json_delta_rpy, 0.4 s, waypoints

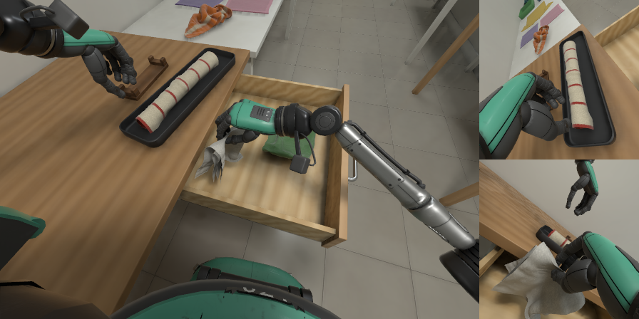R 416 115 901, 6 55 -83, 8 83 56, 0, tips 15 42 123, 20 57 126, 3 55 125, -13 51 122, -28 52 109. L 436 332 1010, 8 -1 -100, -100 0 -8, 26, tips 15 -26 124, 21 -68 125, 4 -67 125, -13 -68 122, -28 -70 109. Base. Head 11 49. Camera 138 16 1260, 53 13 -84, 20 -98 -3

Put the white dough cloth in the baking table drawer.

{"right": {"position": {"x": 3.4, "y": 40.9, "z": -33.1}, "rotation": {"roll": 9.3, "pitch": -0.9, "yaw": 0.0}, "thumb": {"thumb_x": 2.7, "thumb_y": 19.3, "thumb_z": -8.4}, "index": {"index_x": -0.3, "index_y": -15.0, "index_z": -6.1}, "middle": {"middle_x": 0.7, "middle_y": -6.2, "middle_z": -2.8}, "ring": {"ring_x": 0.0, "ring_y": -0.2, "ring_z": -0.1}, "little": {"little_x": -0.1, "little_y": 0.8, "little_z": 0.0}}, "left": {"position": {"x": 0.1, "y": 0.1, "z": -0.2}, "thumb": {"thumb_x": 0.1, "thumb_y": 0.6, "thumb_z": 0.3}, "index": {"index_x": -0.2, "index_y": -0.7, "index_z": 0.0}, "middle": {"middle_x": 0.0, "middle_y": 0.1, "middle_z": 0.0}, "ring": {"ring_x": 0.2, "ring_y": 0.3, "ring_z": 0.6}, "little": {"little_x": 0.2, "little_y": 0.2, "little_z": -0.1}}, "base": {"forward": 0.2, "left": 0.0, "turn_left": 0.0}}
